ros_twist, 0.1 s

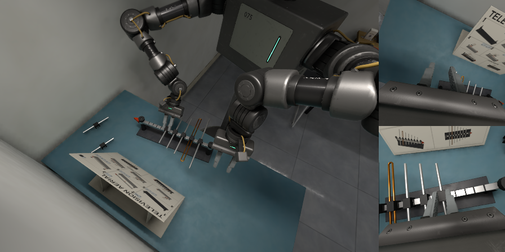R 476 -97 110, 50 28 -82, 49 -87 0, 18. L 491 241 311, 30 16 -94, 49 -87 1, 34. Base. Camera 745 313 861, -40 -39 -83, -77 63 8

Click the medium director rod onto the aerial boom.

right_twist: {linear: {x: -0.006, y: -0.003, z: -0.023}, angular: {x: 0.00, y: 0.00, z: 0.00}}
right_gripper: {position: 0.000}
left_twist: {linear: {x: 0.000, y: 0.000, z: 0.000}, angular: {x: 0.00, y: 0.00, z: 0.00}}
left_gripper: {position: 0.034}
cmd_vel: {linear: {x: 0.000, y: 0.000}, angular: {z: 0.00}}
